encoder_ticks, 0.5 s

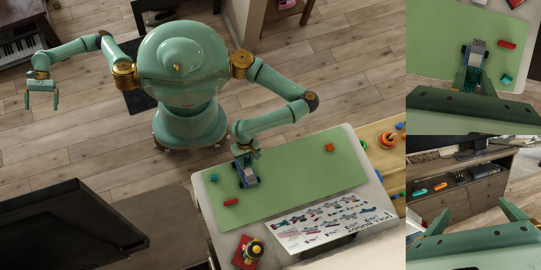R joints -47 17 93 107 -74 74 -86, 181 -641 155, 93 -12 -36, -9 -99 10, 110. L joints 113 54 -86 129 -145 115 49, 520 223 124, 38 9 -92, 22 -98 -1, 31. Torso joints 143. Base. Camera 937 5 1635, -35 3 -94, 11 99 -1
1508,2239,3101,3264,1210,2884,1072,110,3328,2658,1070,3519,399,3353,2608,31,143,0,0,2048

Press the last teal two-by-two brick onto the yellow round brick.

1508,2239,3103,3264,1211,2885,1072,110,3334,2656,1076,3510,415,3358,2597,21,142,0,0,2048
